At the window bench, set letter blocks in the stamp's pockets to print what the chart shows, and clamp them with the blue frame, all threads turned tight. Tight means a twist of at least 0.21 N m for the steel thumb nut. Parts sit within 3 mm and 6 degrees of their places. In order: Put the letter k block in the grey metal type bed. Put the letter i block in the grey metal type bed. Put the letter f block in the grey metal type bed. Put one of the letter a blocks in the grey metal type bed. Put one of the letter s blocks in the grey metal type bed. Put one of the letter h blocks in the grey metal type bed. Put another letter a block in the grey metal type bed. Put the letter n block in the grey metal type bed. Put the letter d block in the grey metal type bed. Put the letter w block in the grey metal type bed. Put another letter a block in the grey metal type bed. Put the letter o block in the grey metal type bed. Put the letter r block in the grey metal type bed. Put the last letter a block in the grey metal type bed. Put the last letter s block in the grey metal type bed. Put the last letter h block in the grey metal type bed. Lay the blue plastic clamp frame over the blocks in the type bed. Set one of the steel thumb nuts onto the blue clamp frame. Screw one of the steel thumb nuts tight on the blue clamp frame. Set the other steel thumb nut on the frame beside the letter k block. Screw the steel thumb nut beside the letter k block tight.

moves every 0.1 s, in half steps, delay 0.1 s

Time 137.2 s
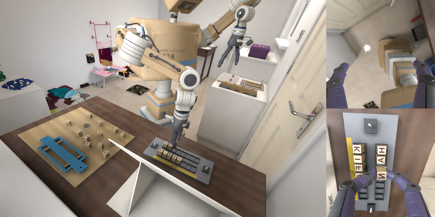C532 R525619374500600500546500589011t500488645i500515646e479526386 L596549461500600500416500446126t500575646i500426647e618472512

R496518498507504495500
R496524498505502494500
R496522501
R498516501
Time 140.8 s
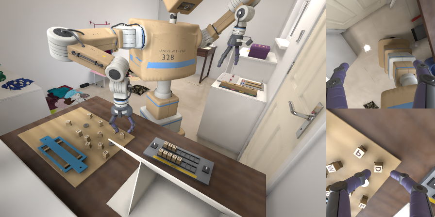C532 R462621391500600500600500498038t500472646i500527647e414530396 L596549461500600500416500446126t500575646i500426647e618472512

hold
hold
hold
hold
R502496503
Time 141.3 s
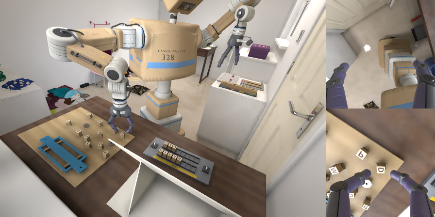C532 R461622391500600500600500497038t500472646i500527647e414530396 L596549461500600500416500446126t500575646i500426647e618472512

hold
hold
hold
R501506502t500505500i500494500
R501516502
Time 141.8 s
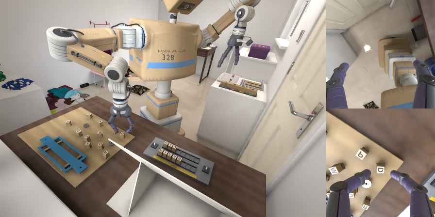C532 R462622391500600500600500497036t500474646i500526647e415530395 L596549461500600500416500446126t500575646i500426647e618472512

R499524503t500505500i500494500
R499524503t500504500i500494499
R499516503t500504500i500494499
R501508502t500504500i500495500
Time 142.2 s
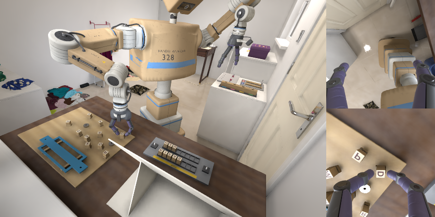C532 R462627391500600501600500497022t500480646i500518646e416532395 L596549461500600500416500446126t500575646i500426647e618472512

Rt500504500i500496500
Rt500504500i500496500
Rt500504500i500495500
Rt500505498i500492497
R499486503t500516492i500475487
